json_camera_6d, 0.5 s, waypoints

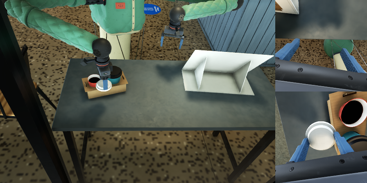R -172 -45 1105, -6 70 71, -33 -69 64, 65. L 210 -292 1382, -6 70 71, -98 -16 7, 106. Base. Camera 1765, 6 -70 -72
{"right": {"position": [-0.172, -0.045, 1.105], "rotation": [-0.940, 0.198, -0.277, -0.335, -0.688, 0.644], "gripper": 0.065}, "left": {"position": [0.210, -0.292, 1.382], "rotation": [-0.160, 0.699, -0.697, -0.985, -0.159, 0.067], "gripper": 0.106}, "base": [0.000, 0.000, 0.000]}

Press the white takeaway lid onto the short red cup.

{"right": {"position": [-0.233, -0.106, 1.160], "rotation": [-0.940, 0.196, -0.279, -0.334, -0.692, 0.640], "gripper": 0.061}, "left": {"position": [0.209, -0.293, 1.382], "rotation": [-0.160, 0.699, -0.696, -0.985, -0.158, 0.068], "gripper": 0.106}, "base": [0.000, 0.000, 0.001]}
